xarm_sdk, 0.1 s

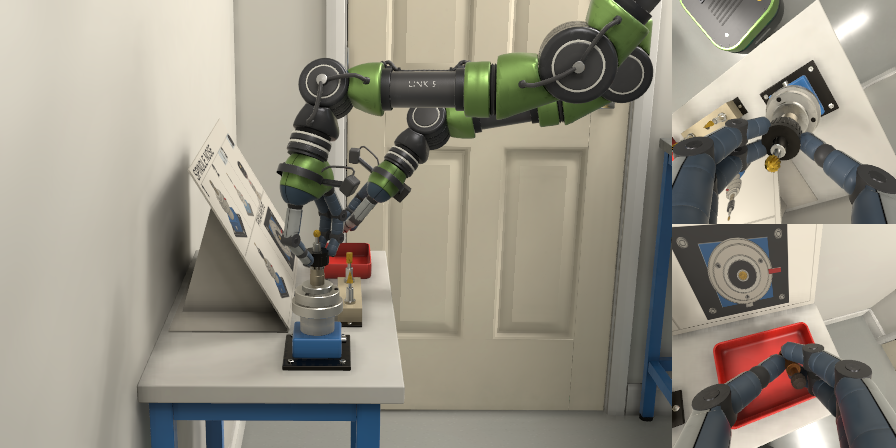R 526 -323 88, 52 -37 -77, -37 -91 19, 0, tips 0 -7 145, 12 7 146, -12 10 147. L 632 72 165, -13 -13 -98, 70 69 -19, 24, tips 0 21 144, 12 -20 146, -12 -21 146. Base. Camera 789 1486 626, -13 -95 -28, -99 13 0
right.set_servo_cartesian([526.3, -323.1, 88.4, 166.3, -37.6, -13.5])
right.set_gripper_position(0)
right.move_thumb(0.0, -7.1, 145.1)
right.move_index(11.5, 6.7, 146.4)
right.move_middle(-11.5, 10.0, 147.3)
left.set_servo_cartesian([631.7, 72.4, 164.6, -169.2, -0.2, 134.7])
left.set_gripper_position(163)
left.move_thumb(0.0, 20.7, 144.3)
left.move_index(11.5, -20.3, 146.1)
left.move_middle(-11.5, -20.7, 146.4)
base.move(0.0, 0.0, 0.0)

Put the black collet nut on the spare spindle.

right.set_servo_cartesian([526.4, -323.0, 88.5, 166.3, -37.6, -13.5])
right.move_thumb(0.0, -3.2, 143.3)
right.move_index(11.5, 4.8, 145.6)
right.move_middle(-11.5, 4.4, 145.3)
left.set_servo_cartesian([633.8, 71.3, 163.7, -169.8, 0.3, 102.0])
left.set_gripper_position(64)
left.move_thumb(0.0, 6.7, 140.1)
left.move_index(11.5, -6.6, 141.2)
left.move_middle(-11.5, -6.8, 141.5)
base.move(0.0, -0.1, 0.0)
